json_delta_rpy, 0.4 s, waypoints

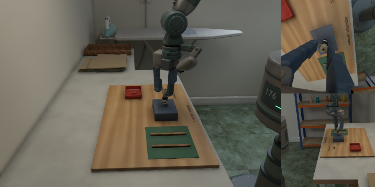R 563 -107 110, 1 0 -100, -66 75 -1, 31. Camera 874 569 472, -26 -86 -45, -96 29 -1

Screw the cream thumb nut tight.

{"arm": {"position": {"x": -5.4, "y": -11.0, "z": -0.4}, "rotation": {"roll": -0.2, "pitch": 0.6, "yaw": 52.4}}}
